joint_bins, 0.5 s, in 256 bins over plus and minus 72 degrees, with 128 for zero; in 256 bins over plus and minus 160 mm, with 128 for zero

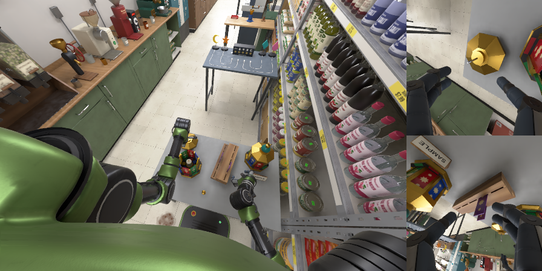R joints -37 -31 122 -57 -64 -76, 385 -126 211, 50 15 -85, -67 70 -27, 62, tips 0 -40 145, 12 39 147, -12 39 147. L joints 4 7 92 -5 -108 5, 565 284 180, 51 17 -84, -84 -10 -53, 80, tips 0 49 146, 12 -48 146, -12 -48 147. Torso joints 813. Base. Camera 100 19 1006, 52 15 -84, 27 -96 0

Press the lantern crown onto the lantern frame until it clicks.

128 128 128 128 128 128 126 128 128 128 128 128 128 128 128 128 137 137 112 166 138 179 163 128 128 128 128 128 128 128 128 128 128 128 128 128
